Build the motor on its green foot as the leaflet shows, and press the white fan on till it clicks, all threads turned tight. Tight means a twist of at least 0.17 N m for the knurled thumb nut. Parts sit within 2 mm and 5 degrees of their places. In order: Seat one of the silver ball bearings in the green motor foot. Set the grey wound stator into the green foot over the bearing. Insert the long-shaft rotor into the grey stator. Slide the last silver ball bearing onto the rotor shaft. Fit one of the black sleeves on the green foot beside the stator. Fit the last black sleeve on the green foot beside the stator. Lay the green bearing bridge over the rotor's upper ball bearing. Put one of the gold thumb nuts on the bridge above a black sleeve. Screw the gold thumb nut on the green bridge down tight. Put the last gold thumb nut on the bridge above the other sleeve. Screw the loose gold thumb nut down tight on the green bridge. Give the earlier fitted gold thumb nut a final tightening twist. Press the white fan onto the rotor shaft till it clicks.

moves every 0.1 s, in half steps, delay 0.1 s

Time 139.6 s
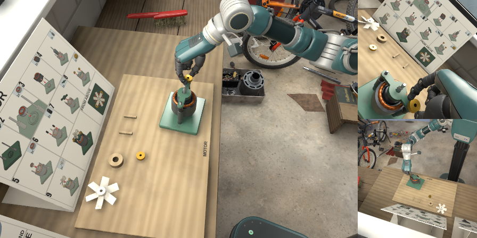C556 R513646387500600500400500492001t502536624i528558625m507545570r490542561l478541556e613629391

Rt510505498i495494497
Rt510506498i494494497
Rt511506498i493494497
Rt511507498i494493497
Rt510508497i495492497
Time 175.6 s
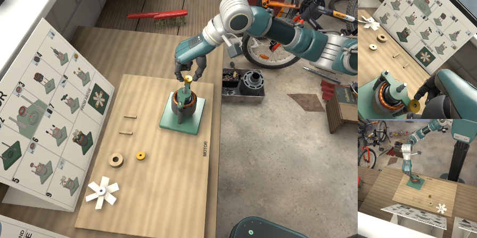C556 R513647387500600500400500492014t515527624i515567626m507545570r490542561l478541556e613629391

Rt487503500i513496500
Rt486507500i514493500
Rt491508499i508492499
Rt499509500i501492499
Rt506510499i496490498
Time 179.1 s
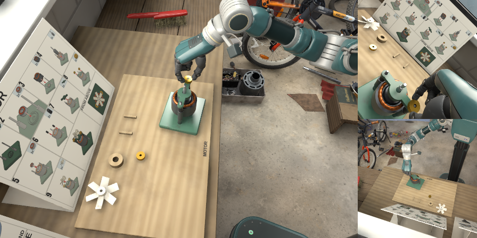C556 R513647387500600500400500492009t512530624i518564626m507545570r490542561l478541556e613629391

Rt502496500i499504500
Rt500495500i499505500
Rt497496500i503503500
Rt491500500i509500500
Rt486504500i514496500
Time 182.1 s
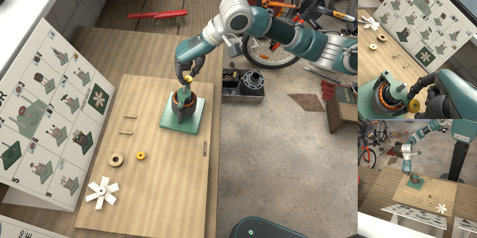C556 R513647387500600500400500492002t501535624i529559625m507545570r490542561l478541556e613629391

Rt508505500i496494498
Rt509505499i495494498
Rt510505499i495495498
Rt511505498i494495497
Rt512505498i494494497
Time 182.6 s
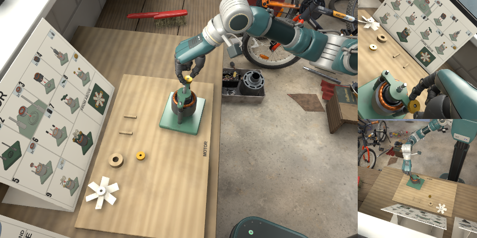C556 R513647386500600500400500492004t503534624i525560625m507545570r490542561l478541556e613629391

Rt513506498i494493497
Ri495492498
Rt511509498i496492498
Rt506508498i498493498
Rt504501499i499498499
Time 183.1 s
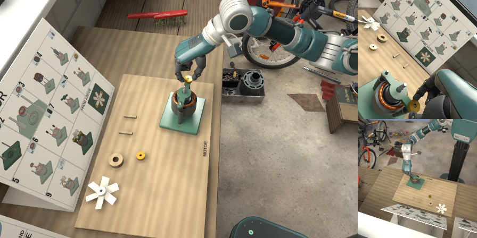C556 R513647387500600500400500492010t513530624i516564626m507545570r490542561l478541556e613629391

Rt502495500i499504500
Ri499505500
hold
Rt501498500
hold
Rt500499500
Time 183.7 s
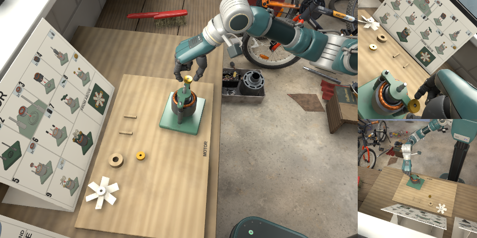C556 R513647387500600500400500492017t515525624i515569626m507545570r490542561l478541556e613629391

Rm500500501r500500501
Rm500500502r500498504l501499503
hold
R501496497t500497500i500502500m500500502r500498503l501499503
R501482497m500500502
R501464497r500500501l500499501
R500438496
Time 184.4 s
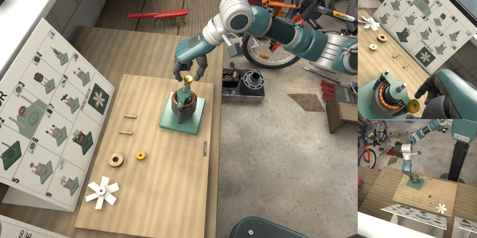C556 R513646387500600500400500492020t515523624i515571626m507544572r490540566l479540559e612629391

R495424489m499499501
R477434466
R459464439m500499501
R446502421m500500501
R445528417
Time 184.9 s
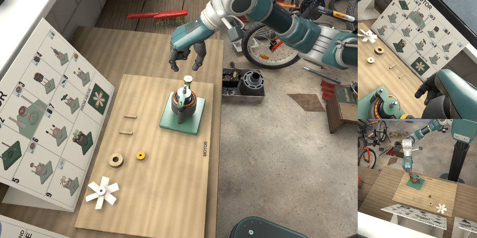C556 R509632381500600500400500492021t515522624i515572626m506543574r490540566l479539560e602625393

R445540417
R445540417
R445540417
R443540418
R443540418
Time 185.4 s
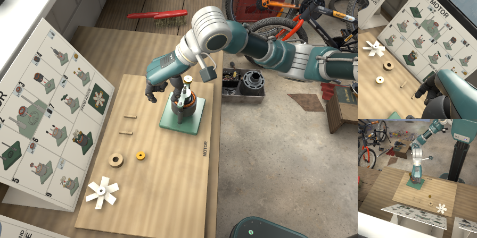C556 R494641360500600499400500493021t515522624i515572626m506544574r490540566l479539560e587632383

R446542419503500501500
R450552424
R459564435
R476576460
R490578482
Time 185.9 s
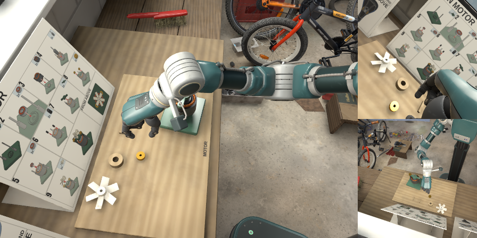C556 R481654340500600500400500492021t515522624i515572626m506544574r490540566l479539560e575637370

R498564496
R501542497
R501518497
hold
hold
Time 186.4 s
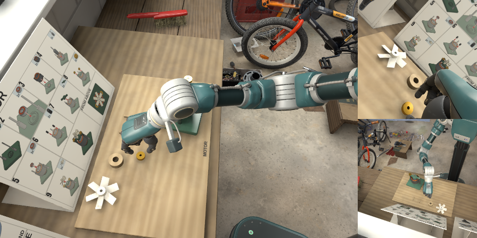C556 R479668338500600500400500492021t515522624i515572626m506544574r490540566l479539560e578641367

R501502497
R503510497
R503520497
R501526497
R501526497
R501520497
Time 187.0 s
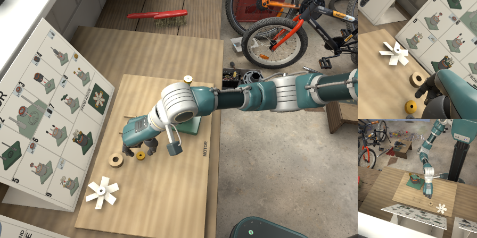C556 R479671338500600500400500492021t515522624i515572626m506544574r490540566l479539560e579642366

R501514497
R501508497
hold
hold
R501502497t500505500i500495500
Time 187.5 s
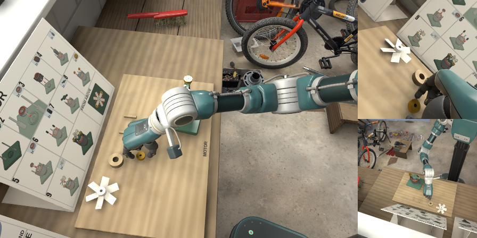C556 R479674338499600500400499492021t515522624i515571625m506544574r490540566l479539560e580643366

R501500497
Ri500494500
Rt500504500i501493499
Rt500503500i501492499
Rt500503500
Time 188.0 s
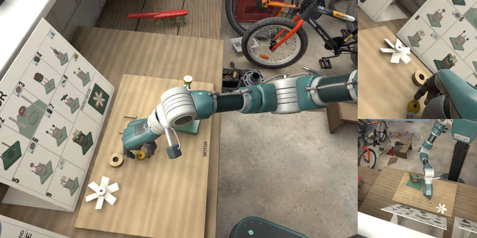C556 R479674338500600500400500492013t515527624i515567626m506544574r490540566l479539560e580643365

Rt500504500i500495500
Rt500502499i500497499
Rt500506499i501492498m500500497r500500497l500501498
Rt500507498i501491497l501500497
Rt500508498m500500497r500500497l501501497
Ri501491498m500500497r500500497l501501497
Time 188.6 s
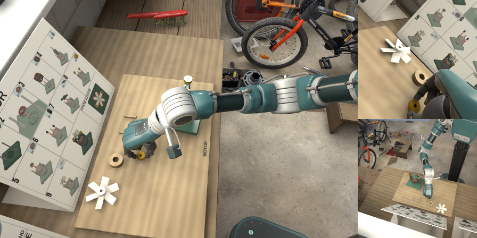C556 R479674338500600500400500492010t515529624i515564625m506544572r490540564l479539558e580643366

Rm500500497r500500497
Rt501508498m500500497r500500497l500500498
R501498497m500500497r500500497l500500498
R501484497
R504462500m500500497r500501497l500501498
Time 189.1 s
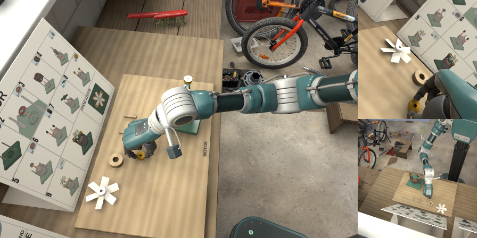C556 R479674338500600500400500492010t515529624i515564626m506544568r490540560l479540554e580643366

R514436512
R526420526m500500497l500501498
R545418544m500500497r499501499
R557424556
R564428564
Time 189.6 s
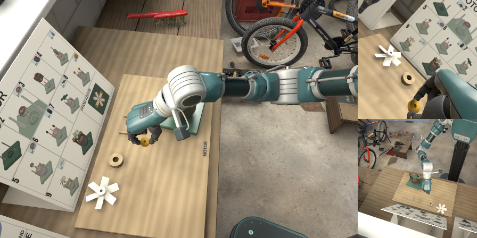C556 R484659344499600501400500492010t515529624i515564626m506544564r490541557l478541552e581639372

R566428563m500501499r500501499
R566430563
R564434562
R559450557
R551474548
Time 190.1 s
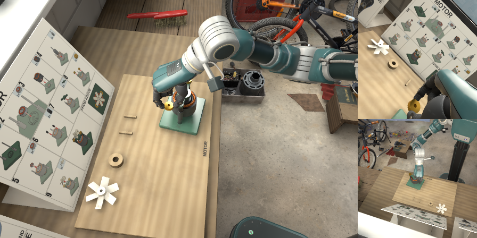C556 R501641361499600501400499493010t515529624i515564626m506545562r490542556l478541551e593632385

R530504529
R511524511
R501522497
hold
hold
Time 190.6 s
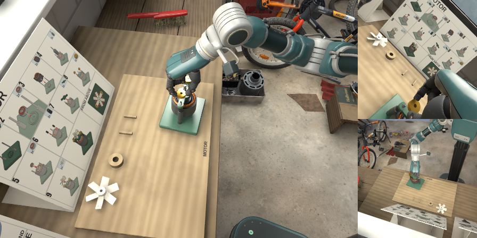C556 R507641368500600500400500492010t515529624i515564626m506545562r490542556l478541551e602630389

hold
hold
R502500495
R501502491
R501504487
R501504487
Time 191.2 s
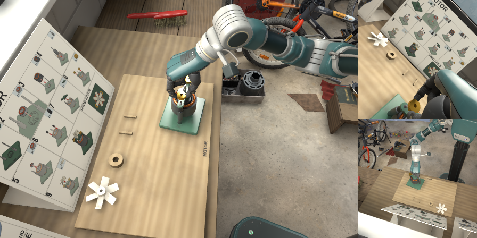C556 R507642367500600501400500492010t515529624i515564626m506545562r490542556l478541551e602630389

R502506488
R501508493
R500508496
R501506497
R501506497
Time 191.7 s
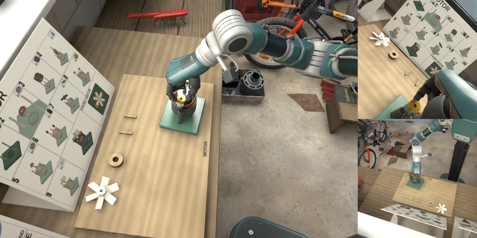C556 R507644365500600501400500492010t515529624i515564626m506545562r490542556l478541551e602631388

R501506497
R501508497
R501508497
R501506497
hold
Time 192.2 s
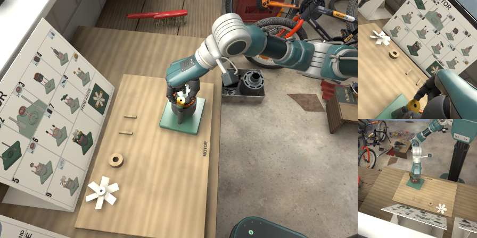C556 R507646365500600500400500492010t515529624i515564626m506545562r490542556l478541551e603632388

Rt499507498
hold
Rt500508498i501492498m500500501r500500501
Rt500499500i500501500m500500502l500500501
Rt500495500i500505500r500499502l500499502
Rt496496500i504504500m500500503r500499502
Rt490499500i509501500r500499502l501499502
Rt486504500i514496500m500499502r500500502l501500502
Rt487507500i513493500m500500502r500500502
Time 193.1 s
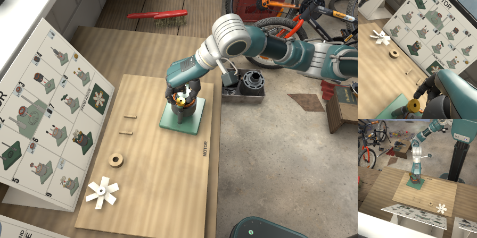C556 R507646365500600501400500492016t511526624i519568626m506545565r490541559l478540553e603632388

Rt494508500i507492500
Rt502509500i499491499r500500501l500500501
Rt507511499i494489497m500500501r500500501
Rt509507500i494492498l500500501
hold
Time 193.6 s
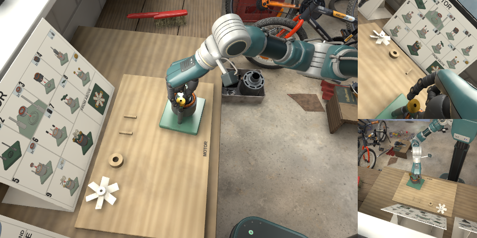C556 R507646365500600501400500492002t502535624i529558625m506545567r490541561l479541555e603632388

Rt509505499i495494498m500500501
Rt509506498i495494497r500500501
Rt510506498i494494497
Rt510507498i494493497
Rt511507497i494493497
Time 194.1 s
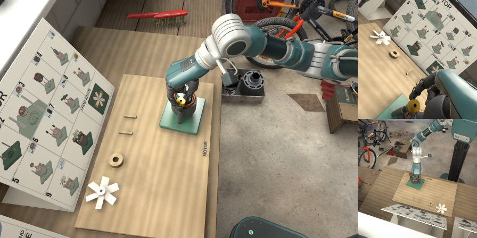C556 R507646365500600500400500492006t505532624i525561626m506545569r490541562l478541556e603632388

Rt510508497i495492497
Rt509509497i496491497
Rt504500500i496500500
Rt502497500i498503500l500500501
Rt501495500i499505500
